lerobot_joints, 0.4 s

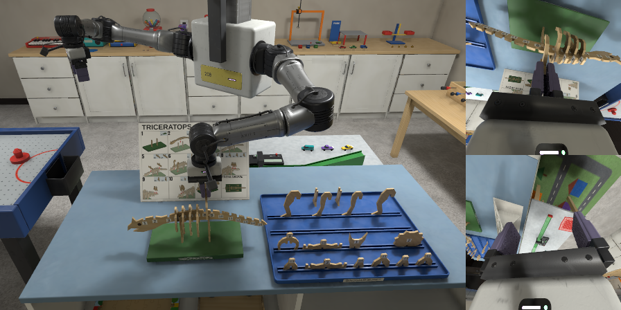R joints 106 68 -90 107 -80 102 -116, 463 -388 420, 0 0 -100, -40 -91 0, 94. L joints 85 48 -95 94 86 -82 -95, 557 283 219, 0 1 -100, 63 -77 -1, 5. Torso joints 452. Base. Camera 1126 765 813, -70 -47 -53, -56 83 0
{"right_j1.pos": 106.0, "right_j2.pos": 68.2, "right_j3.pos": -89.8, "right_j4.pos": 107.5, "right_j5.pos": -79.6, "right_j6.pos": 102.4, "right_j7.pos": -115.7, "right_grip.pos": 100, "left_j1.pos": 85.0, "left_j2.pos": 48.1, "left_j3.pos": -95.3, "left_j4.pos": 93.8, "left_j5.pos": 85.9, "left_j6.pos": -81.6, "left_j7.pos": -94.5, "left_grip.pos": 5, "t1.pos": 452.3, "forward.pos": 0.0, "left.pos": 0.0, "turn_left.pos": 0.0}

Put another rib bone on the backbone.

{"right_j1.pos": 106.0, "right_j2.pos": 68.2, "right_j3.pos": -89.7, "right_j4.pos": 107.5, "right_j5.pos": -79.6, "right_j6.pos": 102.4, "right_j7.pos": -115.7, "right_grip.pos": 100, "left_j1.pos": 82.3, "left_j2.pos": 46.5, "left_j3.pos": -95.7, "left_j4.pos": 91.7, "left_j5.pos": 84.1, "left_j6.pos": -79.2, "left_j7.pos": -96.4, "left_grip.pos": 0, "t1.pos": 452.3, "forward.pos": 0.1, "left.pos": -0.1, "turn_left.pos": 0.0}
